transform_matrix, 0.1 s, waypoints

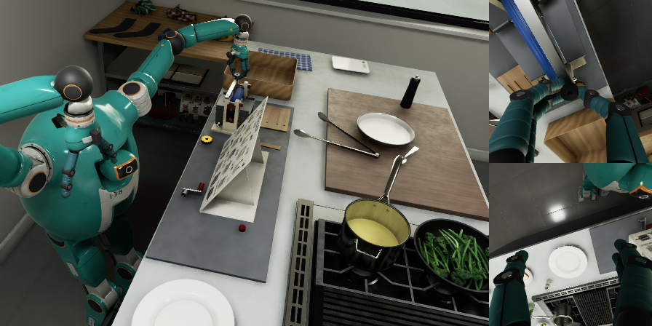R 277 -265 405, 0 0 -100, 0 100 0, 126, tips 0 -75 146, 12 74 147, -12 74 147. L 189 752 210, -1 1 -100, -96 28 2, 16, tips 0 17 144, 12 -16 145, -12 -16 145. Base. Camera 870 -828 1078, -27 73 -62, 90 42 10
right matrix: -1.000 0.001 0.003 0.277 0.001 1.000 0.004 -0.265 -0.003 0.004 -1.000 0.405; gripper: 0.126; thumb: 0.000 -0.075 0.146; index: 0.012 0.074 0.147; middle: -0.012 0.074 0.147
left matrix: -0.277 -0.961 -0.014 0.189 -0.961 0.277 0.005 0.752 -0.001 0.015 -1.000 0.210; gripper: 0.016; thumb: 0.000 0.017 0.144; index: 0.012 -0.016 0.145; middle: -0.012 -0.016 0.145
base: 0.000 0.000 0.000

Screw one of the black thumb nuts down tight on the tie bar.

right matrix: -1.000 0.001 0.001 0.278 0.001 1.000 0.000 -0.265 -0.001 0.000 -1.000 0.405
left matrix: -0.919 -0.394 -0.009 0.191 -0.394 0.919 0.004 0.752 0.007 0.007 -1.000 0.211; gripper: 0.001; thumb: 0.000 -0.007 0.133; index: 0.012 -0.001 0.139; middle: -0.012 0.001 0.139
base: 0.000 -0.001 -0.001
